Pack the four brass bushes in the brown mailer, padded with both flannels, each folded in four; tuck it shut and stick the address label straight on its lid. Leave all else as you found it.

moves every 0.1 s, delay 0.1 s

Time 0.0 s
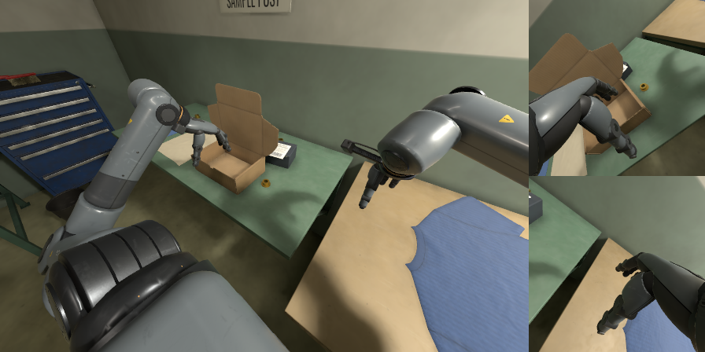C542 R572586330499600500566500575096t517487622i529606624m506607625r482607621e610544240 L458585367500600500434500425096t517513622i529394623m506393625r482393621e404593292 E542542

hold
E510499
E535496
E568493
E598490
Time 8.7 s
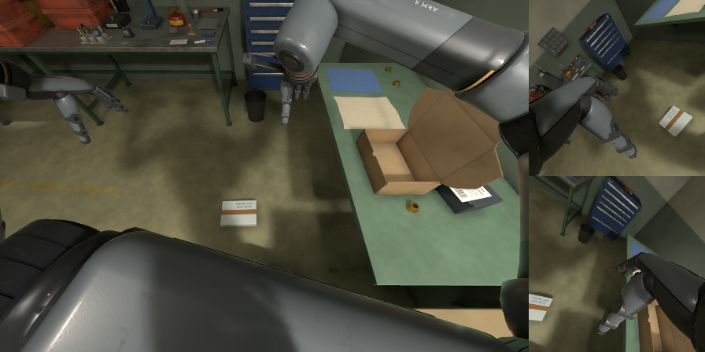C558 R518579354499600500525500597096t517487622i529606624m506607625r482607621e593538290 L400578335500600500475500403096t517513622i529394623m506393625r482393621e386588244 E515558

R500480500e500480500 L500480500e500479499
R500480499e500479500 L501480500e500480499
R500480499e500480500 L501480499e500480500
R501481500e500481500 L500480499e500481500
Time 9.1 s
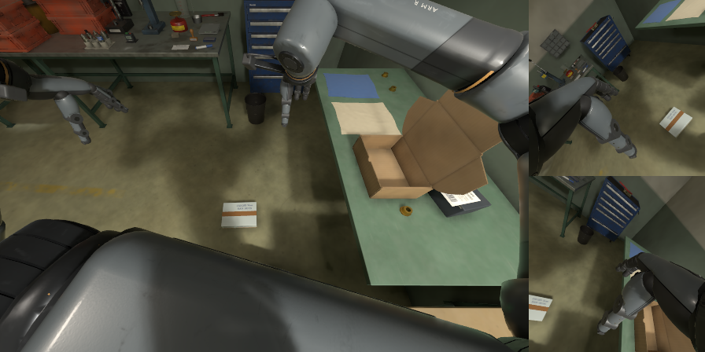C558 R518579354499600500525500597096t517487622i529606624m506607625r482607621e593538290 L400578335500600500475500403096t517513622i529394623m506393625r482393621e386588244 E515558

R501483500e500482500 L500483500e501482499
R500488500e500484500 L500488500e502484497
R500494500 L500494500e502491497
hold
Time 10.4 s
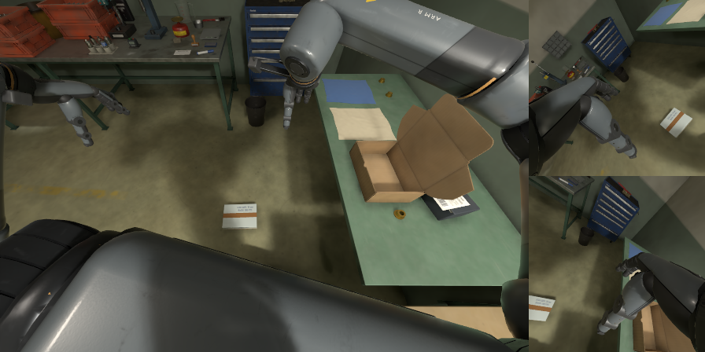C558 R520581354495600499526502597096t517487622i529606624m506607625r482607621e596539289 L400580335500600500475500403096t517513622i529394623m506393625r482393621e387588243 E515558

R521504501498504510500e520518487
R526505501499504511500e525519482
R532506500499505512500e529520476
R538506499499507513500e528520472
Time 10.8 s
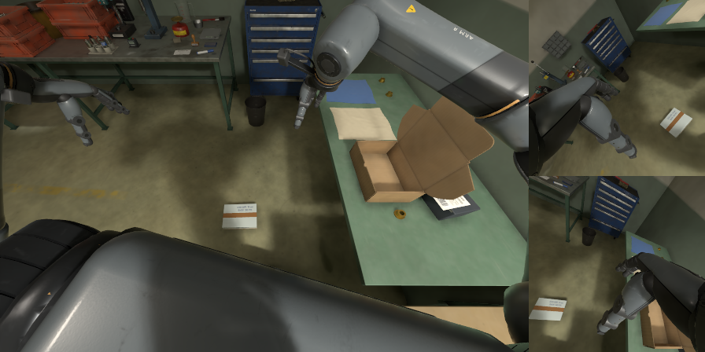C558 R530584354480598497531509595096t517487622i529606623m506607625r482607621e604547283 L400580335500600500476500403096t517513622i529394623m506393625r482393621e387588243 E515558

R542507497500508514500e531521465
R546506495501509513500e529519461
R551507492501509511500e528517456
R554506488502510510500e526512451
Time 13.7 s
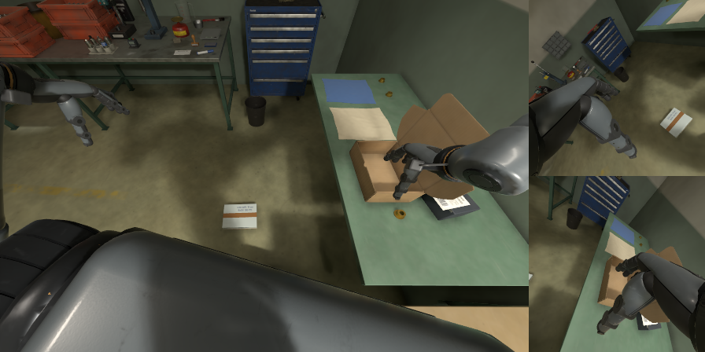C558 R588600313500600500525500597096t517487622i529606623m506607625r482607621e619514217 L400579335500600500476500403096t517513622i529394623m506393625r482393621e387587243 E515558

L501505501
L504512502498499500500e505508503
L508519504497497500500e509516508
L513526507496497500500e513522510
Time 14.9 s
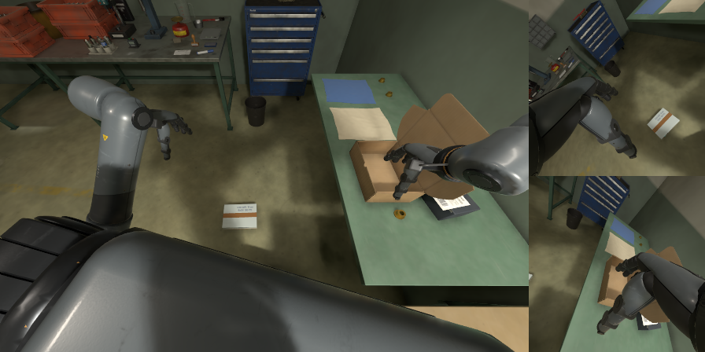C558 R588600313500600500525500597096t517487622i529606623m506607625r482607621e619513217 L436606344499600490480490402096t517513622i529394623m506393625r482393621e410612259 E515558

L558493501505503499500e537513519
L551490498505503499500e533510516
L541488497504503499500e528506514
L530489497504502499500e521503510
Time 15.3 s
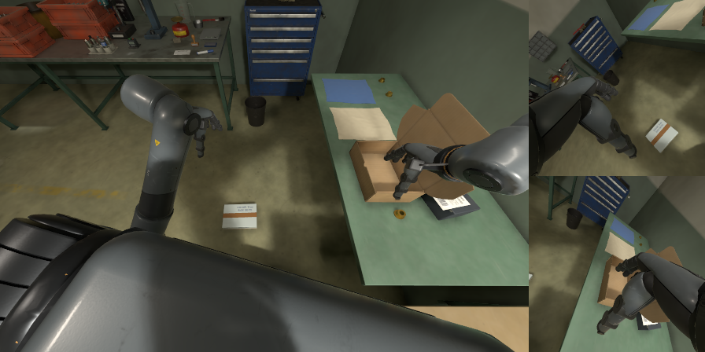C558 R588600313500600500525500597096t517487622i529606623m506607625r482607621e619514217 L460603345499600497476497403096t517513622i529394623m506393625r482393621e426618268 E515558

L519493497e513502505
L508497498e506501503
hold
hold
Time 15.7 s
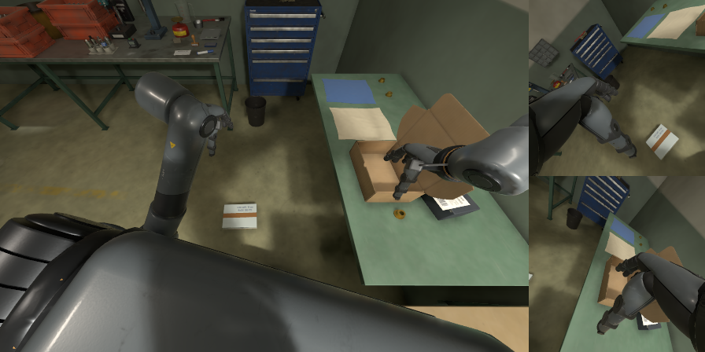C558 R588600313500600500525500597096t517487622i529606623m506607625r482607621e619513217 L467600344500600500475500403096t517513622i529394623m506393625r482393621e433619272 E515558

hold
hold
B500500502
L500500500 B500500507
B500500513
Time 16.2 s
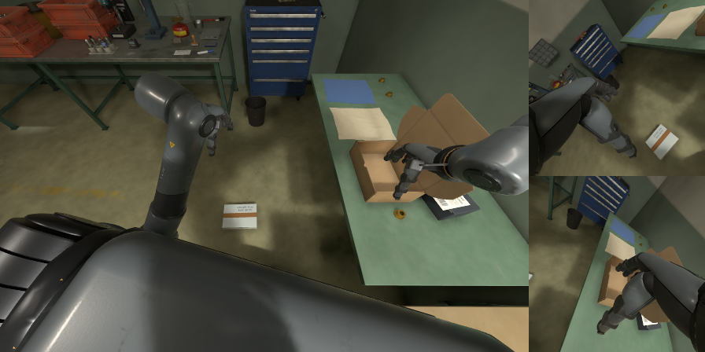C558 R588600313500600500525500597096t517487622i529606623m506607625r482607621e619514217 L467600344500600500475500403096t517513622i529394623m506393625r482393621e433619272 E515558

B500500520
B500500526
B500500533
R499500500 L499500500 B500500538
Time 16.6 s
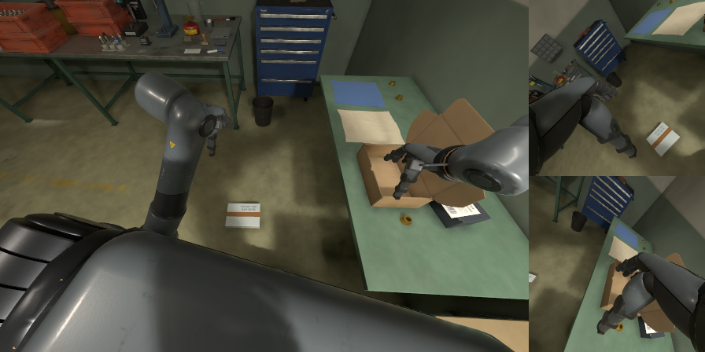C558 R588600313500600500525500597096t517487622i529606623m506607625r482607621e619514217 L467600344500600500475500403096t517513622i529394623m506393625r482393621e433619272 E515558

Le504502499 B500500543
B500500548
B500500554
R499500501 L499500500 B500500559
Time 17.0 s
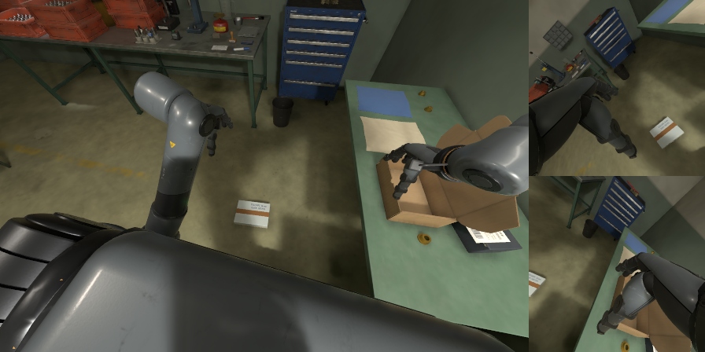C558 R588600313500600500525500597096t517487622i529606623m506607625r482607621e619513218 L467600344500600500475500403096t517513622i529394623m506393625r482393621e434620271 E515558

B500500563
B500500567
B500500570
B500500574
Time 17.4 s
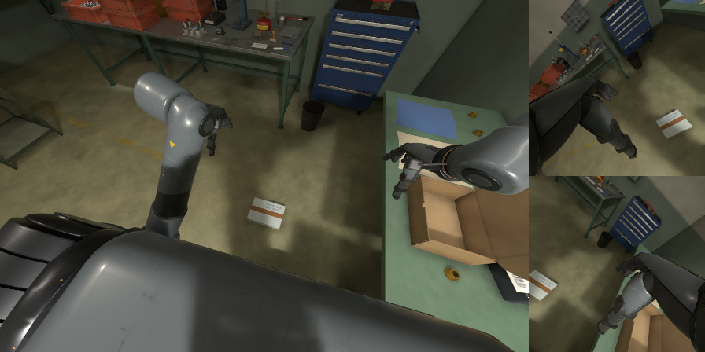C558 R588600313500600500525500597096t517487622i529606623m506607625r482607621e619513218 L467600344500600500475500403096t517513622i529394623m506393625r482393621e434620271 E515558

B500500577
B500500580
L499500500 B500500582
B500500584
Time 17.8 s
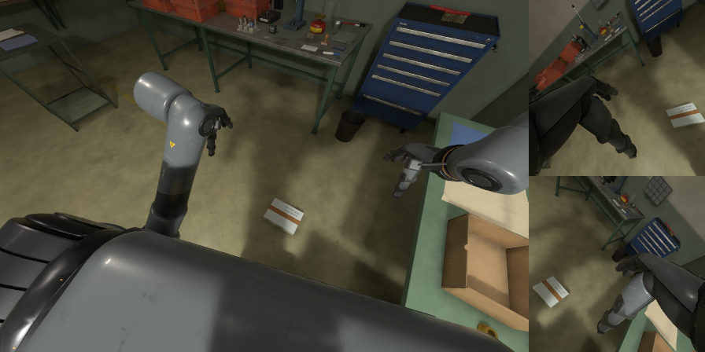C558 R588600313500600500525500597096t517487622i529606623m506607625r482607621e618513218 L467600344500600500475500403096t517513622i529394623m506393625r482393621e434620271 E515558

B500500586
B500500586
B500500586
B500500585
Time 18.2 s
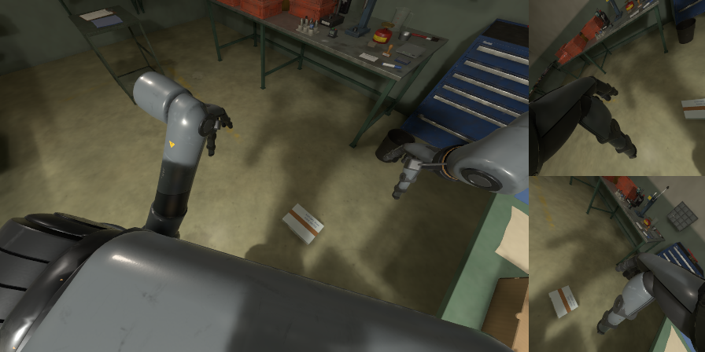C558 R588600313500600500525500597096t517487622i529606623m506607625r482607621e619513218 L467600344500600500475500403096t517513622i529394623m506393625r482393621e434620271 E515558

B500500585
B500500584
B500500582
B500500579
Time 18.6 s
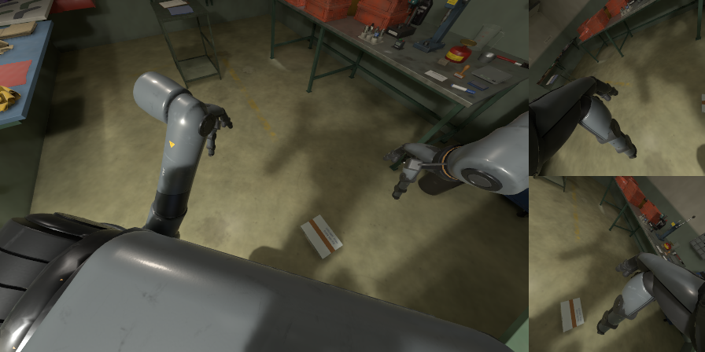C558 R588600313500600500525500597096t517487622i529606623m506607625r482607621e619513218 L467600344500600499475500403096t517513622i529394623m506393625r482393621e434620271 E515558

B500500576
B500500573
B500500570
B500500566
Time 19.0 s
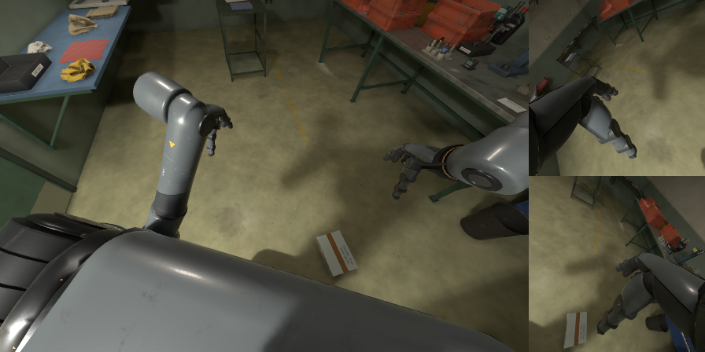C558 R588600313500600500525500597096t517487622i529606623m506607625r482607621e619513218 L467600344500600500475500403096t517513622i529394623m506393625r482393621e434620271 E515558

B500500561
B500500556
B500500551
B500500546
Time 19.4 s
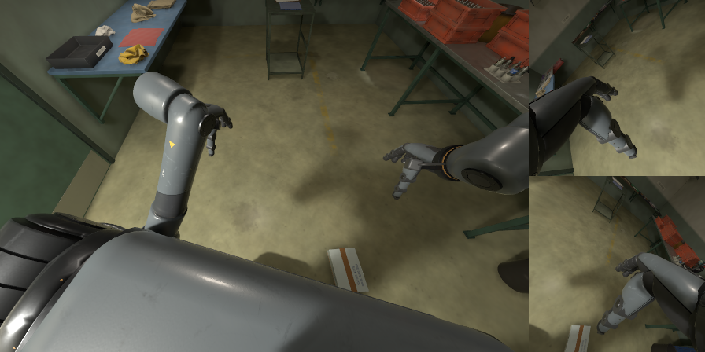C558 R588600313500600500525500597096t517487622i529606623m506607625r482607621e619513218 L467600344500600500475500403096t517513622i529394623m506393625r482393621e434620271 E515558

L501500500 B500500540
R501500499 B500500534
B500500528
L501499499 B500500522
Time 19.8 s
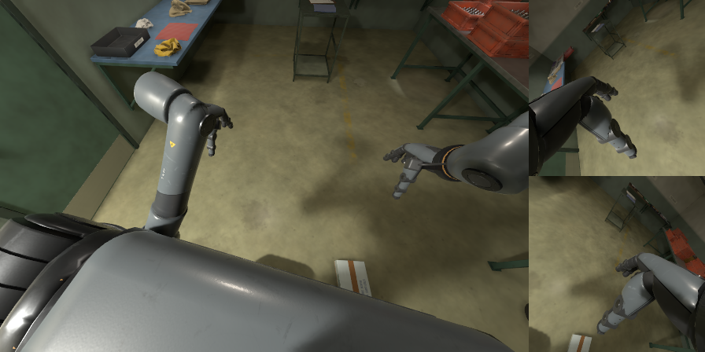C558 R588600313500600500525500597096t517487622i529606623m506607625r482607621e619513218 L467600344500600500475500403096t517513622i529394623m506393625r482393621e434620271 E515558

B500500517
L501500500e496499500 B500500510
B500500504
hold
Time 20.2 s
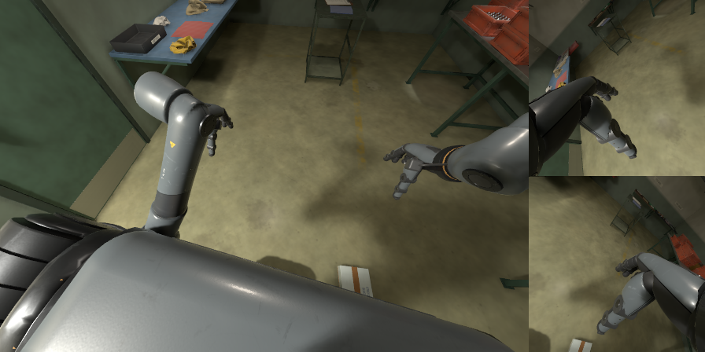C558 R588600313500600500525500597096t517487622i529606623m506607625r482607621e619513218 L467600344500600500475500403096t517513622i529394623m506393625r482393621e433620271 E515558

R501500499
hold
hold
hold
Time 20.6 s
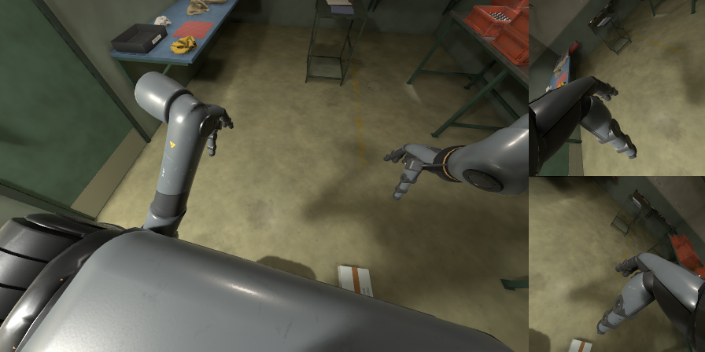C558 R588600313500600500525500597096t517487622i529606623m506607625r482607621e619514217 L467600344500600500475500403096t517513622i529394623m506393625r482393621e433619272 E515558

hold
B507500500
B518500500
B530500500
B541500500
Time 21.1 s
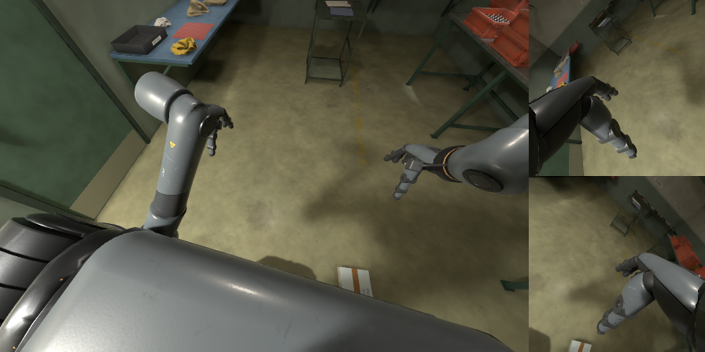C557 R589600313500600501525499597096t517487622i529606623m506607625r482607621e620514219 L468600345500600500475500403096t517513622i529394623m506393625r482393621e433620273 E515558

B551500501
B558500501
B562500501
B563500500
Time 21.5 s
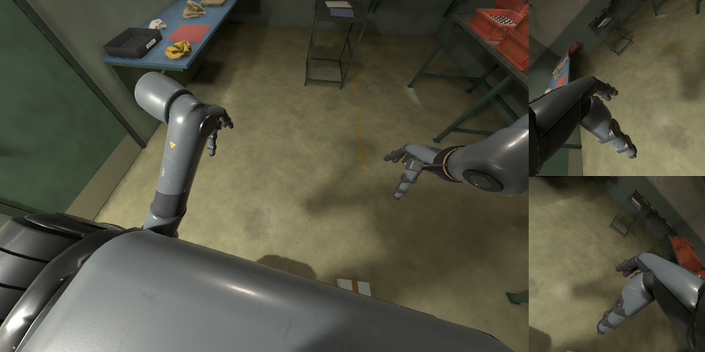C558 R588600313500600500525500597096t517487622i529606623m506607625r482607621e619514218 L467600344500600500475500403096t517513622i529394623m506393625r482393621e433619272 E515558

B562500500
B558500500
B552500500
B544500500
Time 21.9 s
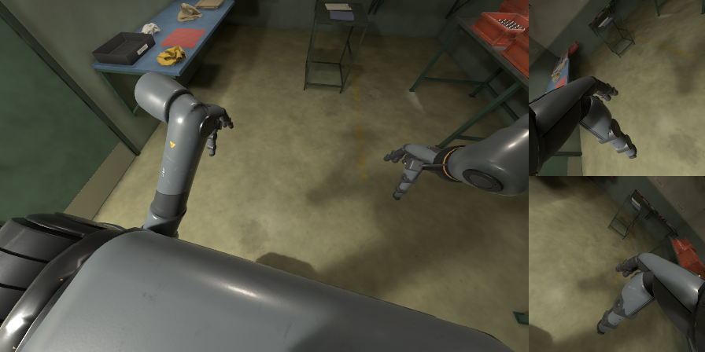C558 R588600313500600500525500597096t517487622i529606623m506607625r482607621e619514217 L467600344500600499475499403096t517513622i529394623m506393625r482393621e433619271 E515558

B534500500
B521500500
B509500500
B504500498
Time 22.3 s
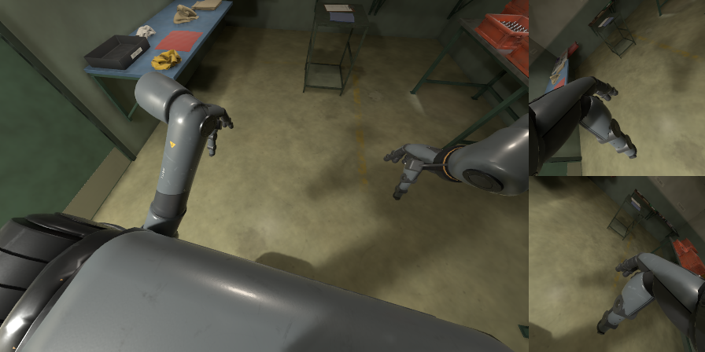C558 R588601312500600500525500597096t517487622i529606623m506607625r482607621e619514216 L467601344500600499475499403096t517513622i529394623m506393625r482393621e432619270 E515558

B506500493
B512500486
B518500480
B524499475
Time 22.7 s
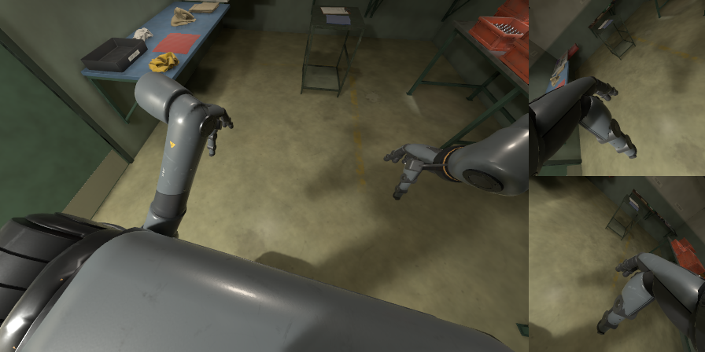C557 R589600313500600501525499597096t517487622i529606623m506607625r482607621e620514219 L468600345500600500475500403096t517513622i529394623m506393625r482393621e433620273 E515558

B529499470
R501500499 L501500500 B534499466
B539499462
L501500501 B543498456
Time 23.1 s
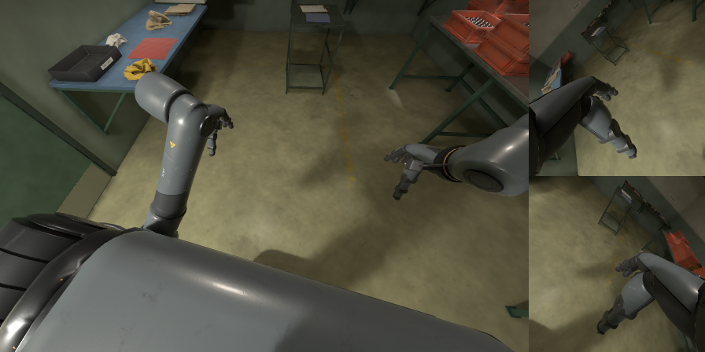C558 R589600313500600500525500597096t517487622i529606623m506607625r482607621e620514217 L468600344500600500475500403096t517513622i529394623m506393625r482393621e433619272 E515558

B548498451
B552498448
B556497445
B559497440
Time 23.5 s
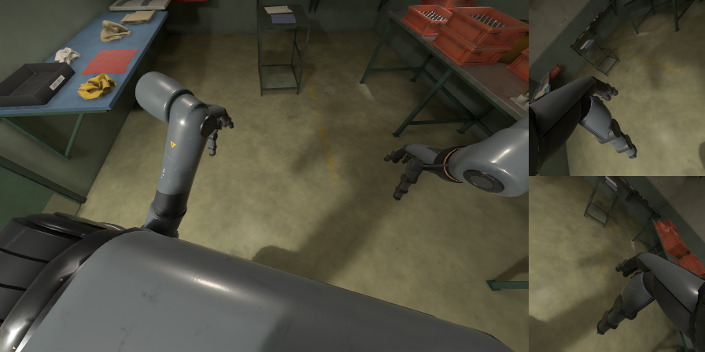C558 R589600313500600500525500597096t517487622i529606623m506607625r482607621e620514217 L468600344500600500475500403096t517513622i529394623m506393625r482393621e433619272 E515558

L502500500 B562496438
L502500500 B564496436
B567495432
R502500500 B570495431
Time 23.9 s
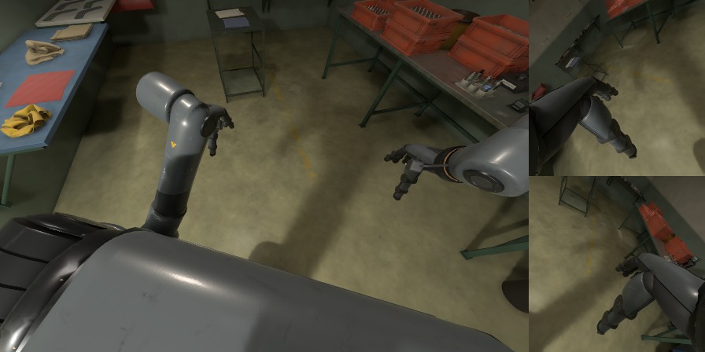C558 R589600313500600500525500597096t517487622i529606623m506607625r482607621e620514217 L468600344500600500475500403096t517513622i529394623m506393625r482393621e433619272 E515558

B571495430
B572495430
B572495428
B573495427
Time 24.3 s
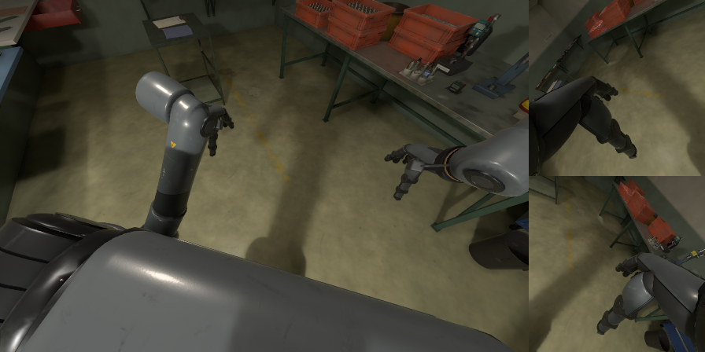C558 R589600312500600500525500597096t517487622i529606623m506607625r482607621e620515216 L468600344500600499475499403096t517513622i529394623m506393625r482393621e433619271 E515558

B573494427
B574494427
B573495429
B570495433
